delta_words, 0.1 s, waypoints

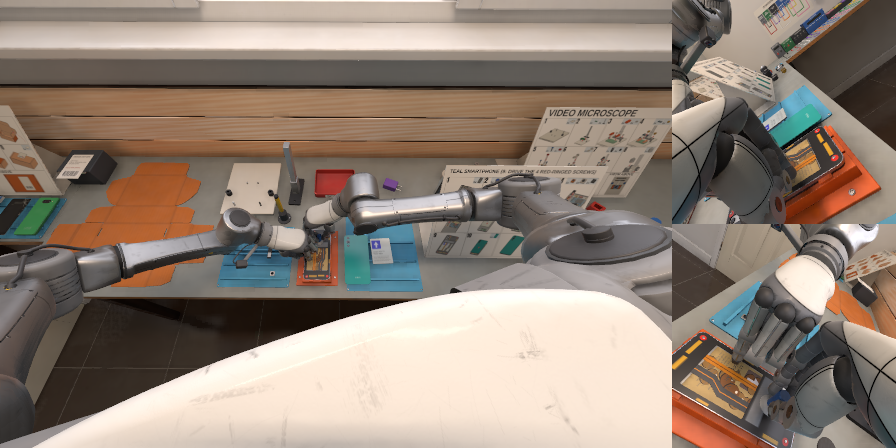R -51 682 346, -4 100 -3, -100 -4 1, 4, tips 17 38 133, 26 58 135, 6 59 134, -11 40 68. L -84 698 283, 31 95 -1, -95 31 1, 0, tips 23 -48 87, 19 -52 135, 6 -47 80, -11 -44 71. Base. Head -18 60. Camera 743, 0 87 50, 100 0 0

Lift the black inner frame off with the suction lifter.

R down 5 cw 1 close 4t501516494i497490496m499493496r500501499 L down 1 tipleft 1t500500500i499500500m500500500r500500500 B500500500 E501500
